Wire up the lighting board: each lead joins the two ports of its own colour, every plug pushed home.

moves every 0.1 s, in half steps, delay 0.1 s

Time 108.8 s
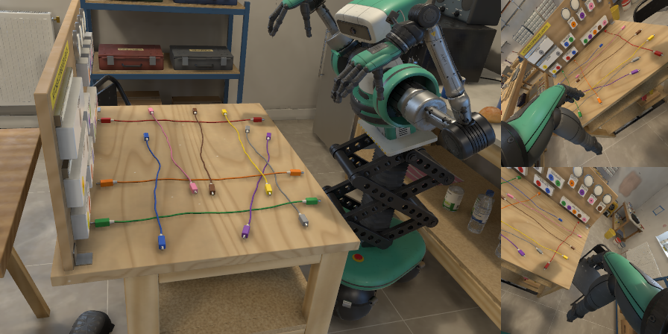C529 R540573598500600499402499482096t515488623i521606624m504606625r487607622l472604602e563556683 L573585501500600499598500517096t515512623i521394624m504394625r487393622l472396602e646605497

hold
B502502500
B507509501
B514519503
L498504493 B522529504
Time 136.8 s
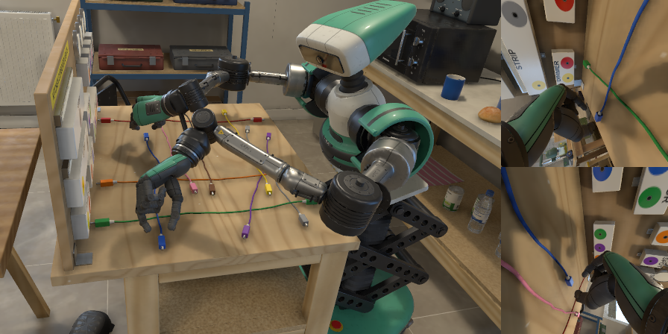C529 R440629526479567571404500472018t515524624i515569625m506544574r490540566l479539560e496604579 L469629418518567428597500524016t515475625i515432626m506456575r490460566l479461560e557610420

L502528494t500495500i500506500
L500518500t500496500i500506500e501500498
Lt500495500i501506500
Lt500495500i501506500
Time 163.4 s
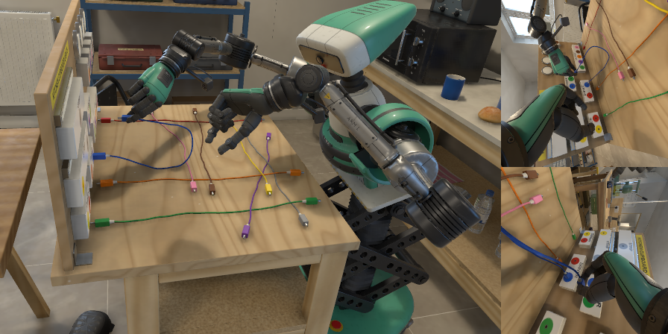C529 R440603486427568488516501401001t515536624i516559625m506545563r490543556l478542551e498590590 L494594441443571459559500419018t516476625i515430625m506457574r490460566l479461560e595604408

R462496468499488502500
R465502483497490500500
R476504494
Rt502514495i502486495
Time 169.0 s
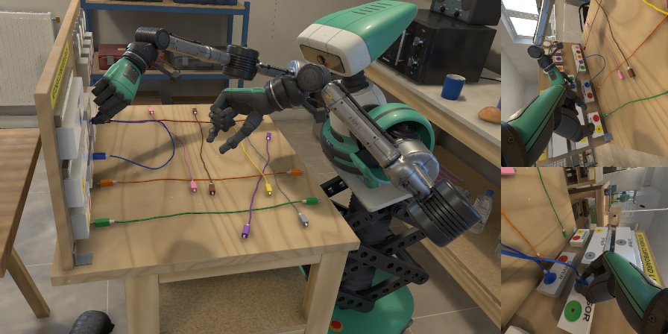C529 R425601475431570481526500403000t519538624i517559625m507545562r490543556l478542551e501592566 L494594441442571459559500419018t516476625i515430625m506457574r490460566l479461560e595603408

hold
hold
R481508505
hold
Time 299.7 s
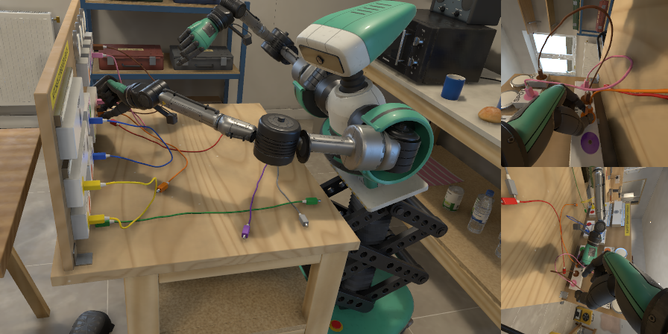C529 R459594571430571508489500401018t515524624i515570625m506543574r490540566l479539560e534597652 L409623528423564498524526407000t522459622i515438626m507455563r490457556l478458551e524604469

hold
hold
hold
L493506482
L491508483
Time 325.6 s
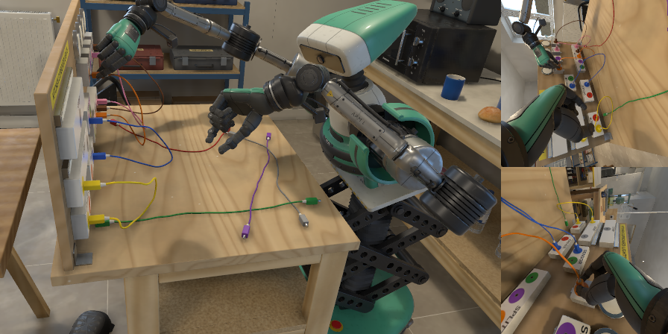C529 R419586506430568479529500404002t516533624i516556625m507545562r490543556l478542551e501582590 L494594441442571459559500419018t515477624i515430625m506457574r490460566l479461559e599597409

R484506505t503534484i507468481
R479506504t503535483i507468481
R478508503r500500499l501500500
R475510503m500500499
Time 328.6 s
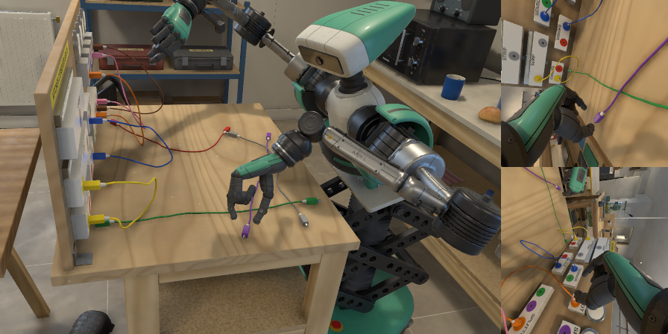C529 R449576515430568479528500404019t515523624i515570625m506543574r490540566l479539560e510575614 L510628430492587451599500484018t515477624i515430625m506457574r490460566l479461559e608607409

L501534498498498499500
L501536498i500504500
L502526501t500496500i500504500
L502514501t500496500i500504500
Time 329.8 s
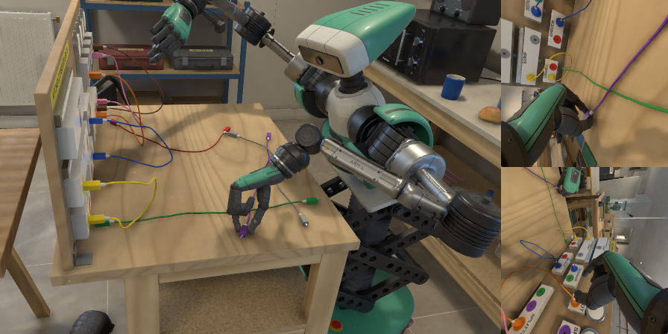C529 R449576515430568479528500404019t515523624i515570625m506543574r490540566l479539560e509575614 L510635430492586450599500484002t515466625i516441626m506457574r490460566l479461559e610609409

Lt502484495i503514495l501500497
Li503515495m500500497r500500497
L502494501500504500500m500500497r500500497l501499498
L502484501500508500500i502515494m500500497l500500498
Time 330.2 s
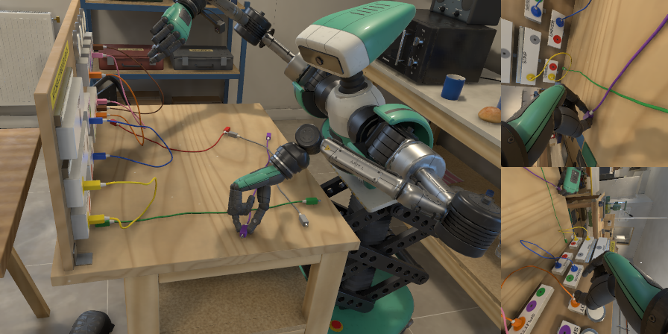C529 R449576515430568479528500404019t515523624i515570625m506543574r490540566l479539560e509575614 L510635430492586450599500484000t515464624i517442626m506456571r490460562l479461556e610609409

L494474511500516500500m500500497r500500497l500500498
L485470526500526500500m500500497l500500498
L472474549500536500500m500500497r500499497l500499498
L459484569500542500500
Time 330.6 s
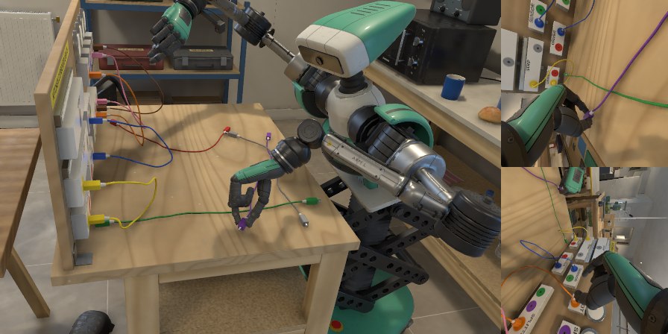C529 R449576515430568479528500404019t515523624i515570625m506543574r490540566l479539560e510575614 L509631432487586451597500474000t515465624i517442625m506456567r490460560l479461554e609608409

L451494583500544500500m500500497r500499498l500499498e446468498
L447500588502546501500t503484494i502516494r500499498e439464501
L446500590502546501500t503483494m500499498e437460507
L447502591502544501500r500499499l500499499
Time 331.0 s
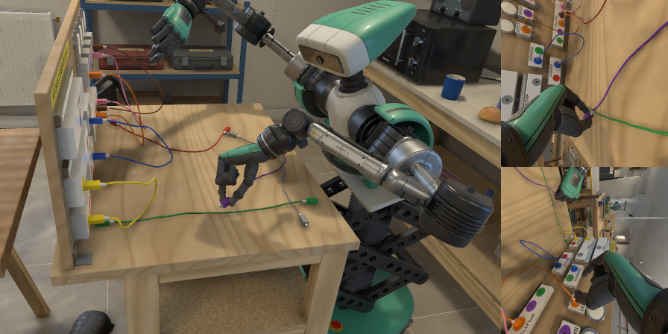C529 R449575515430568479528500404019t515523624i515570625m506543574r490540566l479539560e510575614 L497629450472586458582499443000t515464624i516442625m506456564r490459557l478459552e596600409

L450504585502542501500m500499499r499499499
L454508573502540501500
L466516554502536501500
L480524533502530501500
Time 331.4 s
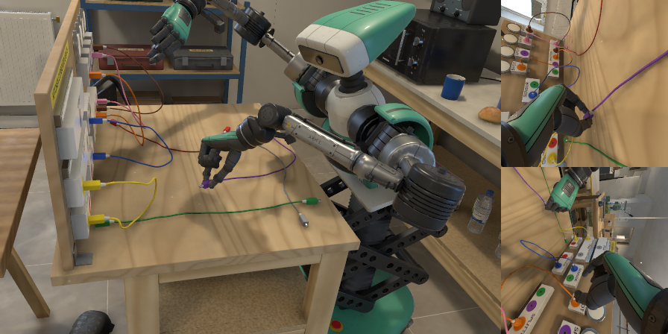C529 R449576515430568479528500404019t515523624i515570625m506543574r490540566l479539560e510575614 L487630466461586468563499422001t515464624i516442625m506455563r490458556l478458551e583596411

L492526514502522501500
L499524504500514500500
L502514501500508500500
hold
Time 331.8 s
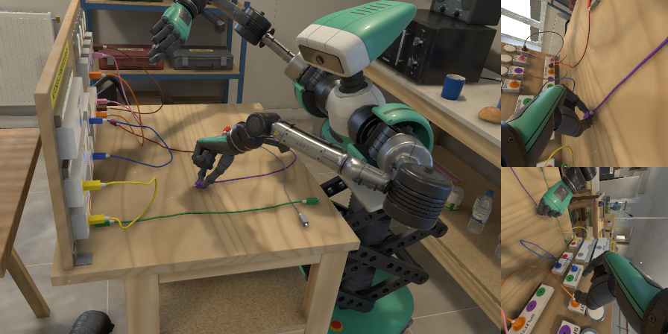C529 R449576515430568479528500404019t515523624i515570625m506543574r490540566l479539560e510575614 L485635469457586474552499414001t515464624i516442625m506455563r490458556l478458551e582597411

L501502498
hold
hold
Lt501492497i501509497
Lt499500500i500501500
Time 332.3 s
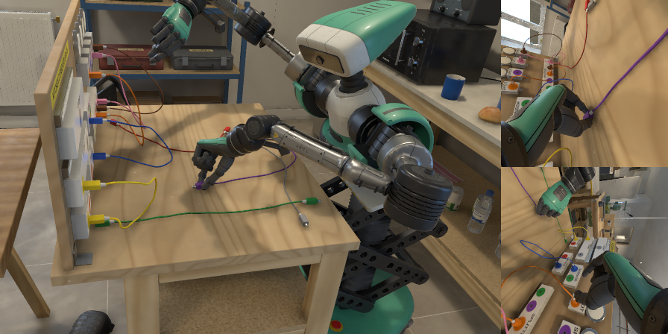C529 R449576515430568479528500404019t515523624i515570625m506543574r490540566l479539560e510575614 L485635469457586474550500414001t515464624i516442625m506455563r490458556l478458551e583598410

L500502500t500501500i500499500
Lt500501500i500498500
Lt501501500i500497500
Lt501502500i500496500
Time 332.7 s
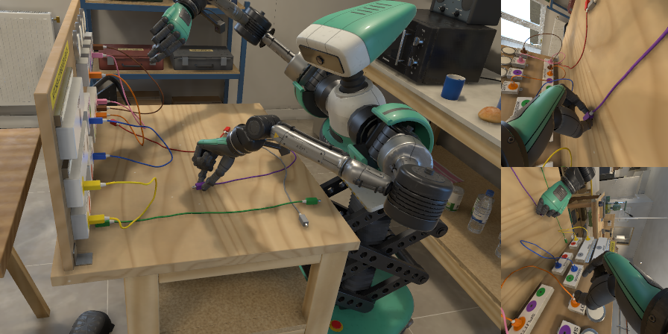C529 R449576515430568479528500404019t515523624i515570625m506543574r490540566l479539560e510575614 L485635469457586474550500414004t515467624i516441625m506455563r490458556l478458551e583598410

Lt500508500i499489500m500501504r500500503l500501503
Lt500511499i499486500r500501504
Lt500512499i499486500m500501508r500502508l501502506
Lt500507500i499490500m500500505
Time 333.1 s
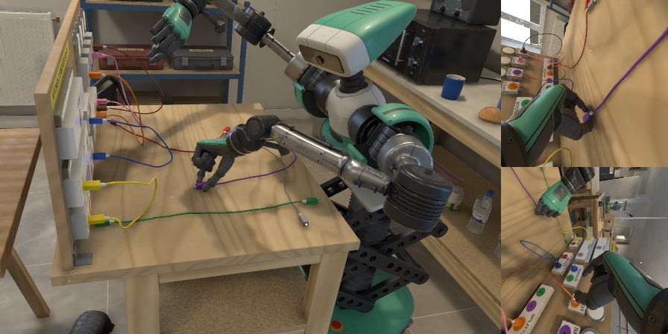C529 R449576515430568479528500404019t515523624i515570625m506543574r490540566l479539560e510575614 L485635469457586474550500414013t515473624i515434625m506456566r490458558l478459553e582598410

Lt500500501m500500506l500500503
Lt500497501m500500504r500500502l500500502
Li501497500r500500502l501501502
Lt501490498i501508499m499500500r501500500l501501501
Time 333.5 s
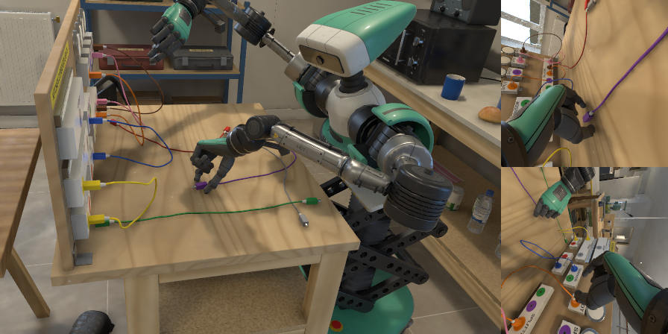C529 R449576515430568479528500404019t515523624i515570625m506543574r490540566l479539560e510575614 L485635469457586474550499414024t514479625i514424625m506456573r490460564l478460557e582598410

Lt502484496i502516498m500500497r500500497l501500498
Lt502483496i502519497r500500497
Lt502487497i502514497m500500497r500500497
Lt499511503i499493502m500500502r500500502l500500502
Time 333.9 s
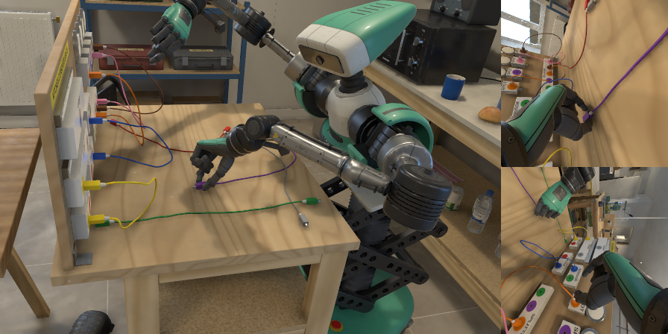C529 R449576515430568479528500404019t515523624i515570625m506543574r490540566l479539560e510575614 L485635469457586474550499414004t516465622i516436623m506457571r490460563l479461557e582598410

L500488500t499515503i498490503m500501503r500500502l500500502
L500470500t499517503i498489503e503486502
L500456500t500507501i499495501m500500502r500500502l500500502
L500450500t500501500i500500499m500499501
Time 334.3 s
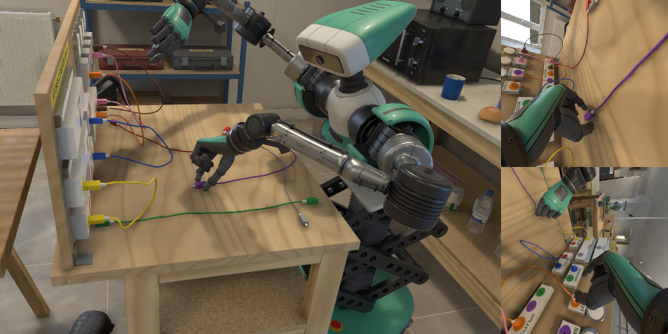C529 R449576515430568479528500404019t515523624i515570625m506543574r490540566l479539560e510575614 L485632469457586474550500414020t515478625i515428626m506457573r490460564l479461558e582595411

R502498501 L502460501t500498500i500502500
L502478501t500498500i500502500
L500494500
hold
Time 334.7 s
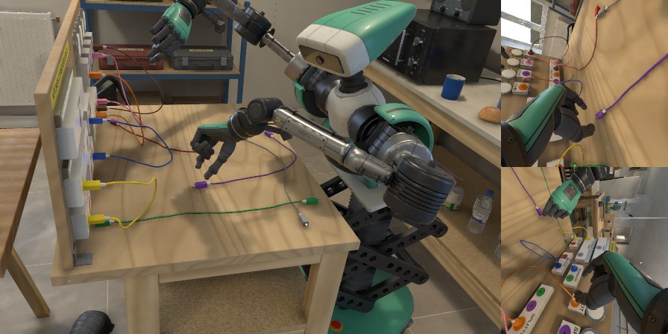C529 R449576515430568479528500404019t515523624i515570625m506543574r490540566l479539560e510575614 L485626469457586474550500414019t515477625i515429626m506457574r490460566l478461560e582594411

hold
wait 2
L514498498503502492500
L531496493509504485500
L557494486516506472500
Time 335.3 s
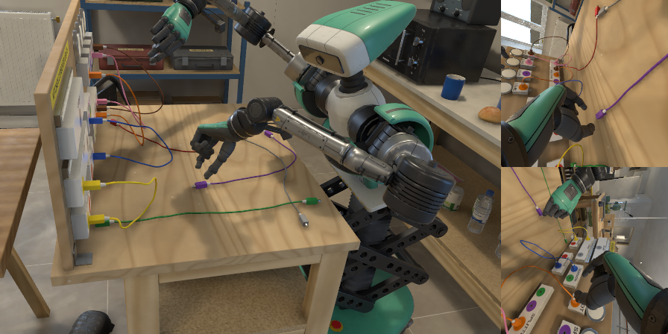C529 R449576515430568479528500404019t515523624i515570625m506543574r490540566l479539560e510575614 L486626469458587475550499413019t515477625i515430626m506457574r490460566l478461560e582594411

L576492480519508462500
L592492480523510454500
L597492479524512450500
L598494477524512446500
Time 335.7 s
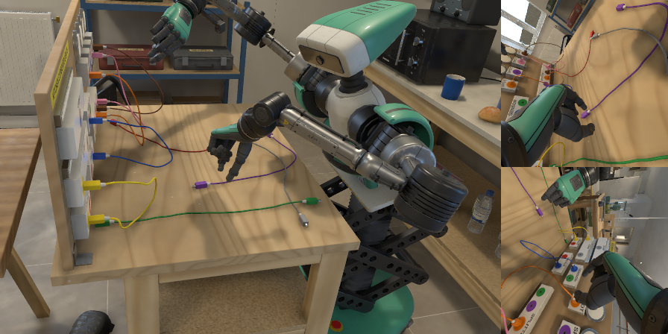C529 R449575515430568479528500404019t515523624i515570625m506543574r490540566l479539560e510575614 L500625467478597489545500411019t515477625i515430626m506457574r490460566l478461560e589597410

L598494477523512444500e526508500
L598496477523512444500
L598496477520512445500
L597498479518512443500
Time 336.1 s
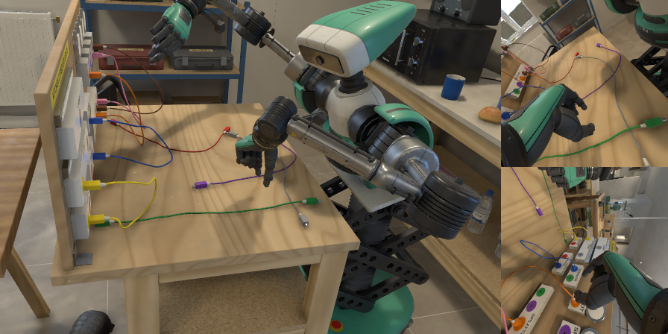C529 R449576515430568479528500404019t515523624i515570625m506543574r490540566l479539560e510575614 L524624463518598507536500407019t515477625i515430626m506457574r490460566l478461560e596601409

L596502481517512445500
L581510484516512447500
L563520488514512453500
L536526493509508462500
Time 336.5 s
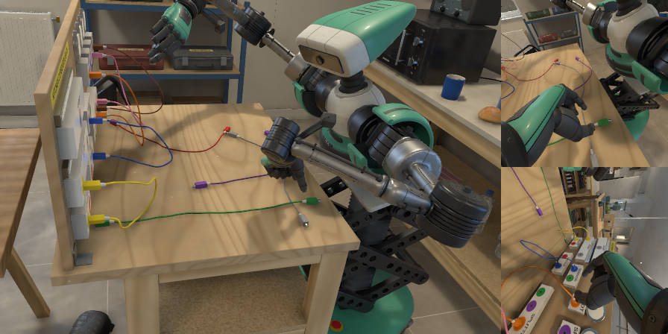C529 R449576515430568479528500404019t515523624i515570625m506543574r490540566l479539560e510575614 L541625460548586515530500404019t515477625i515430626m506457574r490460566l478461560e599604408

L516524495507506475500
L506514499
hold
L502500501498500499500
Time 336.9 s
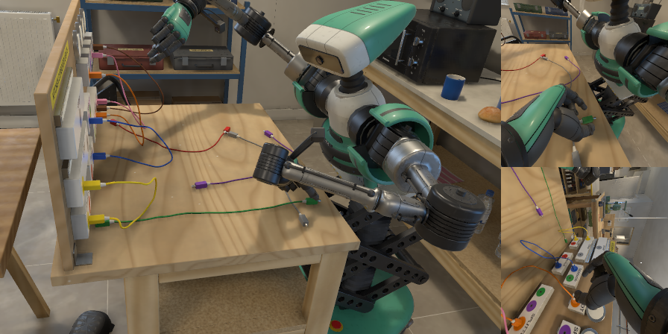C529 R449576515430568479528500404019t515523624i515570625m506543574r490540566l479539560e510575614 L547629459565574517525500403019t515477625i515430626m506457574r490460566l478461560e598605408

hold
hold
hold
hold
L497518508499502502500t500494500i500506500
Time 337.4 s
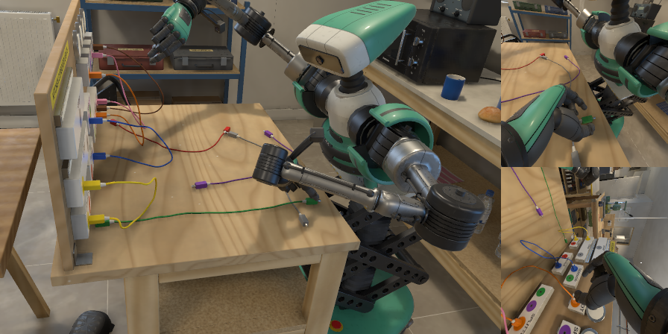C529 R449576515430568479528500404019t515523624i515570625m506543574r490540566l479539560e510575614 L547629459565574516525500403019t515477625i515430626m506457574r490460566l478461560e598605408

L496536515500504503500
L497542513i500506500
L499534504t500495500i501507500
L500520500t500495500i501507500
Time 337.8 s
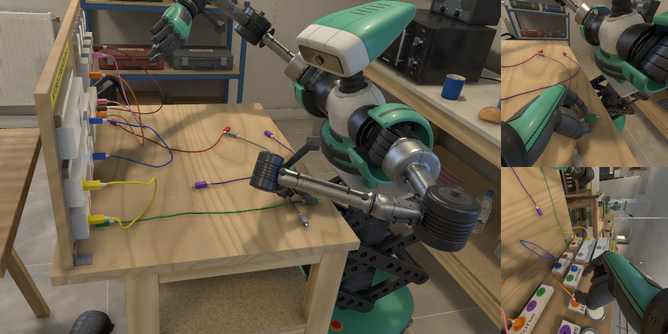C529 R449576515430568479528500404019t515523624i515570625m506543574r490540566l479539560e510575614 L546635461565575515523500403010t515471625i515436626m506457574r490460566l478461560e597606408

L500508500t500495500i501507500
Lt498494499i500508499
Lt498494499i500508499
Lt498498499
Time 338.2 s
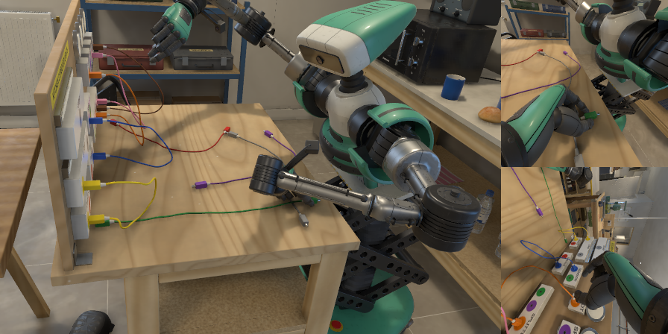C529 R449576515430568479528500404019t515523624i515570625m506543574r490540566l479539560e510575614 L546636461565575516523500403003t517467625i516441627m506456574r490460566l478461560e597606408

Lt499493498i501509497m500500499r500500499l501500499
Lt500486495i502516494m500500497r500500497l501500497
Lt501480493i504520491
Li503519492m500500497r500500497
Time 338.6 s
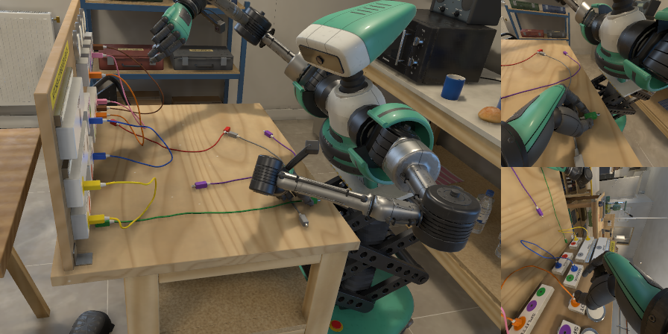C529 R449576515430568479528500404019t515523624i515570625m506543574r490540566l479539560e510575614 L546636461565575516523500403001t517466624i516443626m506456572r490460564l479461558e597606408

Lm500500497r500500497l501500497
Li500520492m500500497
Lm500500497r500500497
R501502506500502500500 L500498500498496499500m500500497r500500497l500500498
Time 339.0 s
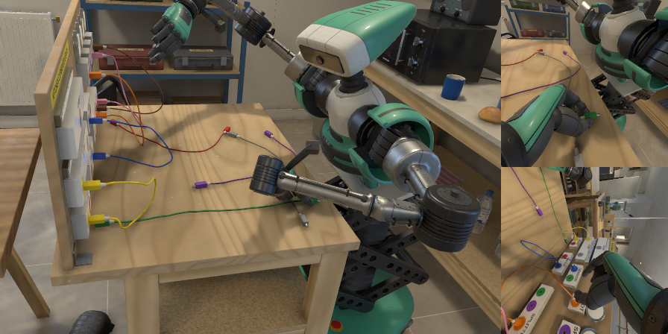C529 R449576515430568479528500404019t515523624i515570625m506543574r490540566l479539560e510575614 L546636461565575516523500403000t517465624i526444626m506456568r490460561l479461555e597606408

R503506520500504500500 L502484501498492499500i493520491m500500497l500500498
R507512543500508497500 L501466506497486500500t503483494i491519491m500500497r500499498l500500498
R513520568500514497500 L501448508494480501500t510486495i491515492m500500497r500499498l500499498
R518526587501518498500 L502430517491472498500t511493498i493510495
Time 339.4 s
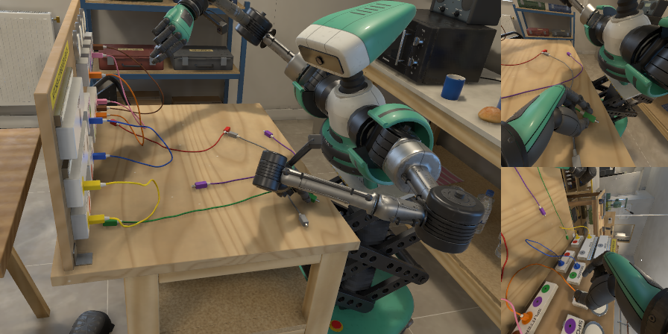C529 R450578523429569483523500403019t515523624i515570625m506543574r490540566l479539560e512577621 L546631462563575519532498405000t509465623i518445626m506456565r491460558l479460552e599606408

R519530596501520498500e541522577 L504412524487464497500t511492498i500507497m500499498r499499499
R517532599501520498500e547526577 L504400534485456496500t507489497l500499499
R519532600500520497500 L505392539485450493500i501507498r499498499
R519534600501520496500 L505390546485446491500t503487497i501510497
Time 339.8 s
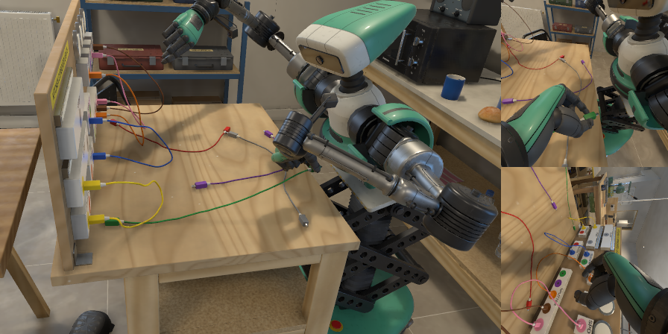C529 R453584540428569492511500401019t515523624i515570625m506543574r490540566l479539560e518581633 L546615467558576528554490416003t517467624i516443626m506455563r490459557l478459551e603605408

R517534599502520497500 L505388546485446491500t503489497i501510497l500499500
R517532596501520498500 L505390549486446489500t502488497i502513496
R516530593501520498500 L505390549488446486500t502487496i502515495r500499500
R514524579500516497500 L505390549489444484500t502485495i503517494
